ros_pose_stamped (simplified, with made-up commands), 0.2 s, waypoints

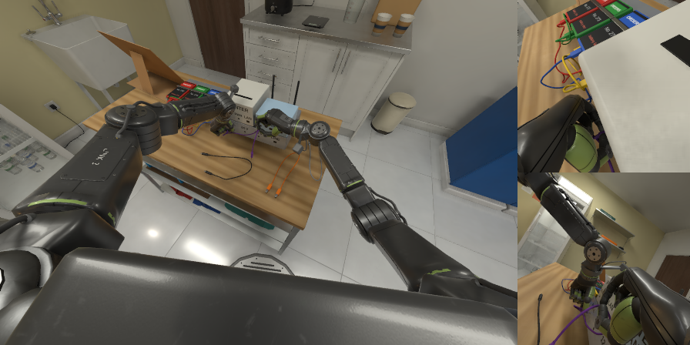R 585 71 141, 19 70 -69, 36 60 71, 0, tips 18 38 107, 20 51 109, 7 45 63, -10 44 55, -22 42 51. L 670 220 29, 17 -32 -93, -30 -92 26, 0, tips 17 -36 106, 19 -54 108, 7 -45 63, -10 -43 56, -22 -42 51. Base. Head 7 57. Camera 95 10 601, 54 7 -84, 12 -99 0
right_pose: {position: {x: 0.5854, y: 0.0709, z: 0.1413}, orientation: {x: 0.209, y: 0.896, z: 0.392, w: 0.013}}
right_gripper: {position: 0.0000}
right_thumb: {thumb_x: 0.0182, thumb_y: 0.0385, thumb_z: 0.1070}
right_index: {index_x: 0.0199, index_y: 0.0509, index_z: 0.1087}
right_middle: {middle_x: 0.0068, middle_y: 0.0454, middle_z: 0.0627}
right_ring: {ring_x: -0.0104, ring_y: 0.0436, ring_z: 0.0555}
right_little: {little_x: -0.0218, little_y: 0.0420, little_z: 0.0508}
left_pose: {position: {x: 0.6699, y: 0.2201, z: 0.0289}, orientation: {x: 0.973, y: -0.139, z: 0.111, w: 0.147}}
left_gripper: {position: 0.0000}
left_thumb: {thumb_x: 0.0171, thumb_y: -0.0364, thumb_z: 0.1062}
left_index: {index_x: 0.0188, index_y: -0.0536, index_z: 0.1085}
left_middle: {middle_x: 0.0068, middle_y: -0.0454, middle_z: 0.0628}
left_ring: {ring_x: -0.0099, ring_y: -0.0429, ring_z: 0.0557}
left_little: {little_x: -0.0219, little_y: -0.0420, little_z: 0.0509}
base: {forward: 0.0000, left: 0.0000, turn_left: 0.000}
head: {pan: 0.122, tilt: 0.991}

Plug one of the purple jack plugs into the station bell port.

right_pose: {position: {x: 0.5853, y: 0.0708, z: 0.1414}, orientation: {x: 0.209, y: 0.896, z: 0.393, w: 0.013}}
right_thumb: {thumb_x: 0.0187, thumb_y: 0.0496, thumb_z: 0.1000}
right_index: {index_x: 0.0211, index_y: 0.0399, index_z: 0.1006}
right_middle: {middle_x: 0.0069, middle_y: 0.0454, middle_z: 0.0628}
right_ring: {ring_x: -0.0107, ring_y: 0.0429, ring_z: 0.0559}
right_little: {little_x: -0.0215, little_y: 0.0412, little_z: 0.0509}
left_pose: {position: {x: 0.6735, y: 0.2191, z: 0.0294}, orientation: {x: 0.974, y: -0.135, z: 0.111, w: 0.147}}
left_gripper: {position: 0.0004}
left_thumb: {thumb_x: 0.0198, thumb_y: -0.0563, thumb_z: 0.0932}
left_index: {index_x: 0.0238, index_y: -0.0335, index_z: 0.0924}
left_middle: {middle_x: 0.0068, middle_y: -0.0453, middle_z: 0.0632}
left_ring: {ring_x: -0.0102, ring_y: -0.0425, ring_z: 0.0552}
left_little: {little_x: -0.0213, little_y: -0.0417, little_z: 0.0513}
base: {forward: 0.0000, left: 0.0002, turn_left: 0.000}
